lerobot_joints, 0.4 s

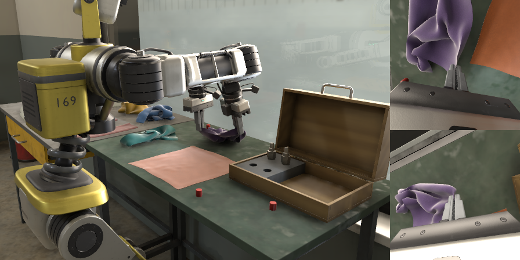R joints 93 3 -109 62 -92 68 -109, 567 7 832, 26 -1 -97, -15 -99 -3, 3. L joints 83 34 -91 88 81 -82 -31, 504 153 825, 7 0 -100, -99 -8 -7, 2. Torso joints 340. Base. Camera -343 -896 1207, 59 76 -28, 78 -62 -1
{"right_j1.pos": 93.1, "right_j2.pos": 2.7, "right_j3.pos": -108.7, "right_j4.pos": 62.5, "right_j5.pos": -92.3, "right_j6.pos": 68.0, "right_j7.pos": -108.9, "right_grip.pos": 3, "left_j1.pos": 82.8, "left_j2.pos": 34.4, "left_j3.pos": -91.0, "left_j4.pos": 88.1, "left_j5.pos": 81.0, "left_j6.pos": -82.2, "left_j7.pos": -31.3, "left_grip.pos": 2, "t1.pos": 340.1, "forward.pos": 0.0, "left.pos": 0.0, "turn_left.pos": 0.0}

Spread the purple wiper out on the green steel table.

{"right_j1.pos": 97.6, "right_j2.pos": 5.7, "right_j3.pos": -107.3, "right_j4.pos": 69.5, "right_j5.pos": -92.2, "right_j6.pos": 70.1, "right_j7.pos": -97.4, "right_grip.pos": 1, "left_j1.pos": 86.7, "left_j2.pos": 38.5, "left_j3.pos": -89.5, "left_j4.pos": 93.1, "left_j5.pos": 81.2, "left_j6.pos": -84.1, "left_j7.pos": -32.3, "left_grip.pos": 1, "t1.pos": 340.9, "forward.pos": -0.1, "left.pos": 0.0, "turn_left.pos": 0.0}
